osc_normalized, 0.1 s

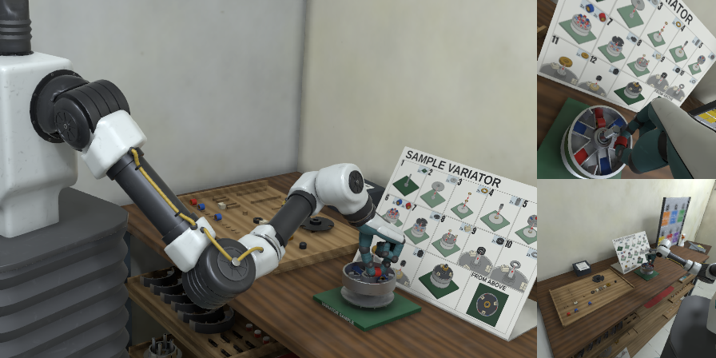R 477 -486 98, 0 0 -100, 87 -50 0, 2, tips 15 35 124, 16 59 125, 7 45 63, -10 43 56, -22 42 51. Base. Camera -790 -1165 761, 75 57 -32, 62 -79 4

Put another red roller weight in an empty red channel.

[0.008, -0.001, -0.015, 0.000, 0.000, 0.000, 1.00, 0.000, 0.000, 0.000, 0.000, 0.000, 0.000, 0.000, 0.000, 0.000, 0.000, 0.000, 0.000, 0.000, 0.000, 0.000, 0.000, 0.000, 0.000]
